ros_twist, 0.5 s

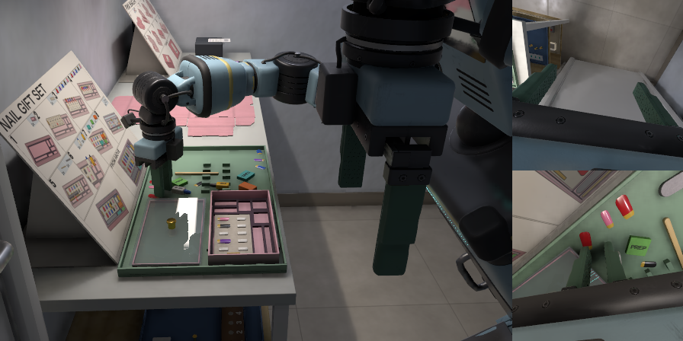R 636 -321 24, 0 0 -100, -41 -91 0, 20. L 387 261 332, 0 0 -100, 0 100 0, 110. Base. Camera 494 582 536, -5 -88 -46, -100 5 2

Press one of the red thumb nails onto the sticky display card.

right_twist: {linear: {x: 0.013, y: -0.001, z: 0.026}, angular: {x: 0.00, y: 0.00, z: 1.44}}
right_gripper: {position: 0.028}
left_twist: {linear: {x: 0.000, y: 0.000, z: 0.000}, angular: {x: 0.00, y: 0.00, z: 0.00}}
left_gripper: {position: 0.110}
cmd_vel: {linear: {x: 0.000, y: 0.000}, angular: {z: 0.000}}
